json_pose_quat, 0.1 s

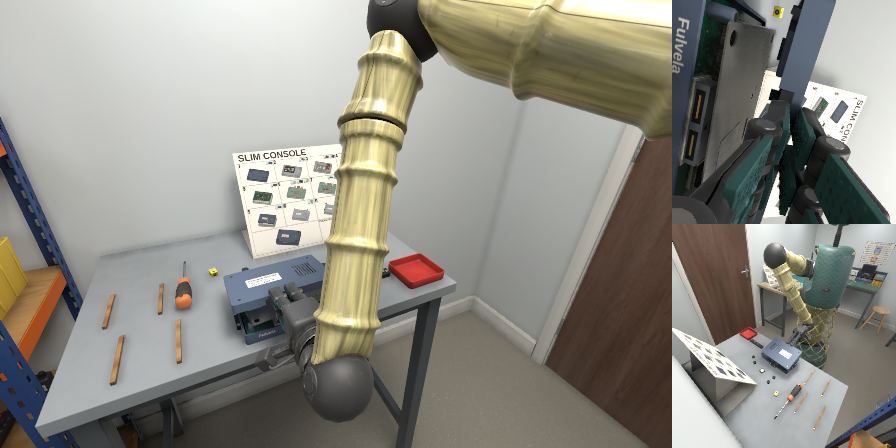R 694 -187 93, 90 -41 -15, 14 -6 99, 6. Base. Camera 329 110 472, 57 -70 -44, -77 -63 1
{"arm": {"position": [0.694, -0.187, 0.093], "rotation": [0.550, 0.637, 0.413, 0.350], "gripper": 0.006}, "base": [0.000, 0.000, 0.000]}

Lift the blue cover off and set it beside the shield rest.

{"arm": {"position": [0.712, -0.146, 0.094], "rotation": [0.544, 0.641, 0.416, 0.346], "gripper": 0.000}}
